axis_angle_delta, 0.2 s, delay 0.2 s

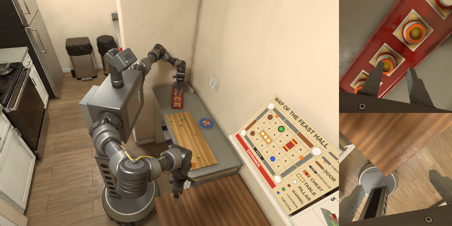R 457 -348 261, 0 0 -100, 0 -100 0, 110. L 314 684 71, 1 0 -100, 81 58 1, 39. Base. Camera 461 -805 1217, -11 72 -69, 98 19 4

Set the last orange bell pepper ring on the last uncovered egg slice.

right position: 0.1 0.0 0.0; rotation: 0.68 0.19 0.71 0.1
left position: 3.1 -10.0 0.1; rotation: -0.95 0.29 -0.11 0.2
base: 0.0 0.0 0.0
